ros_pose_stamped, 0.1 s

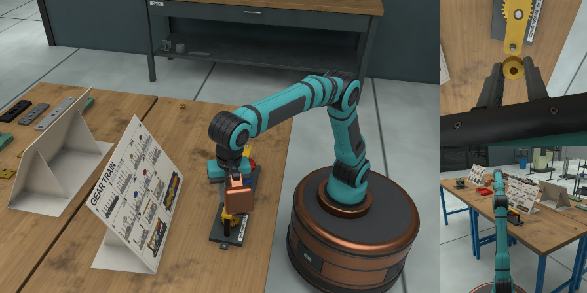R 549 672 1035, 0 0 -100, -95 -32 0, 26. Base. Camera 450 1477 1818, 12 -79 -60, -99 -15 0
pose: {position: {x: 0.5486, y: 0.6720, z: 1.0354}, orientation: {x: -0.811, y: 0.585, z: -0.002, w: 0.000}}
gripper: {position: 0.0258}
base: {forward: 0.0000, left: 0.0000, turn_left: 0.000}

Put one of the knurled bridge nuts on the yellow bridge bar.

pose: {position: {x: 0.5508, y: 0.6674, z: 1.0077}, orientation: {x: -0.811, y: 0.585, z: -0.002, w: 0.000}}
gripper: {position: 0.0168}
base: {forward: 0.0001, left: 0.0001, turn_left: 0.000}
